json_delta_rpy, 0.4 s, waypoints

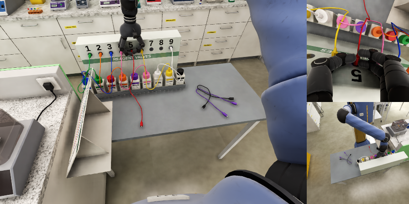R 907 -93 1033, 2 7 -100, -8 99 7, 3, tips 0 -16 159, 15 9 160, -15 11 161. Base. Camera 127 -23 1508, 62 -16 -77, -25 -97 0

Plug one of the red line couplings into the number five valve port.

{"arm": {"position": {"x": 1.2, "y": -1.1, "z": -1.1}, "rotation": {"roll": 0.0, "pitch": 0.9, "yaw": 1.9}, "grip": 0.00, "thumb": {"thumb_x": 0.0, "thumb_y": 18.8, "thumb_z": -12.1}, "index": {"index_x": 0.0, "index_y": -15.2, "index_z": -9.3}, "middle": {"middle_x": 0.0, "middle_y": -17.2, "middle_z": -10.1}}, "base": {"forward": 0.2, "left": -0.1, "turn_left": 0.0}}
